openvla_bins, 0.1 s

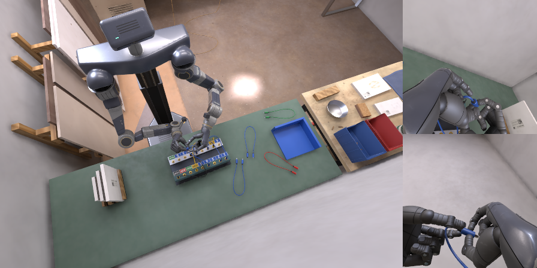R -78 94 1003, 68 66 -34, -52 10 -85, 1, tips 18 35 106, 20 57 108, 6 45 62, -10 43 56, -22 42 51. L -60 71 996, -86 47 18, -45 -88 17, 14, tips 15 -26 124, 15 -67 125, 6 -43 74, -10 -41 66, -21 -39 60. Base. Camera 2131, 1 -35 -94

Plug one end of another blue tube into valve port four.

128 128 128 128 128 128 0 128 128 128 128 128 128 128 128 128 128 128 128 128 128 128 128 128 128 128 128 128 34 128 126 128 128 131 128 128 128 128 128 128 128 128 128 128 128 128 128
